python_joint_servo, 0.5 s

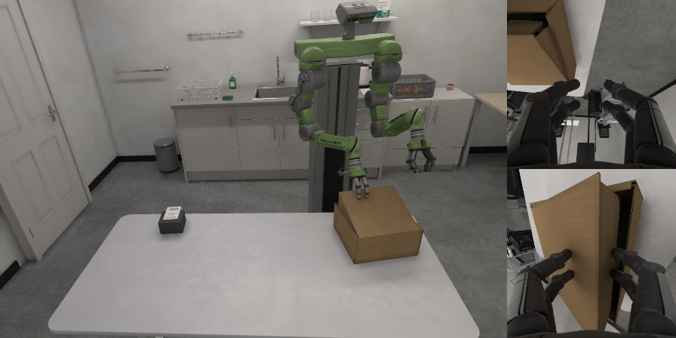R joints -27 -33 49 85 140 85 3, 479 -64 193, 54 0 -84, -84 -1 -54, 57, tips 18 -36 147, 18 37 147, -18 36 146, -18 -36 146. L joints 5 -22 39 111 43 -118 -55, 497 219 315, 53 -1 -85, 3 100 0, 35, tips 18 26 147, 18 -25 147, -18 -26 146, -18 25 146. Torso joints 841. Base. Camera 1770 -676 1102, -88 7 -47, 12 99 -6
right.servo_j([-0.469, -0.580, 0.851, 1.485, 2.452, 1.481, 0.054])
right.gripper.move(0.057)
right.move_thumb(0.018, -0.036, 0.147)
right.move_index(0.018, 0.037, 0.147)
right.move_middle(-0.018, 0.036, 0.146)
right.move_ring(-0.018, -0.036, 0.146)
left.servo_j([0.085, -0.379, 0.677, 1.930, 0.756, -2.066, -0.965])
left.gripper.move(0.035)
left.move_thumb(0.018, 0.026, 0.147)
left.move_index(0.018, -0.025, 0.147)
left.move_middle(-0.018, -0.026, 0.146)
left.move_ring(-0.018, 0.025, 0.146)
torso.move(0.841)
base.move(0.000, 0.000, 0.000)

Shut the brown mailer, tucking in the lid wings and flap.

right.servo_j([-0.384, -0.433, 0.943, 1.253, 2.462, 1.867, -0.220])
right.gripper.move(0.050)
right.move_thumb(0.019, -0.033, 0.146)
right.move_index(0.018, 0.034, 0.146)
right.move_middle(-0.018, 0.034, 0.146)
right.move_ring(-0.018, -0.033, 0.146)
left.move_thumb(0.018, 0.025, 0.146)
left.move_index(0.018, -0.025, 0.146)
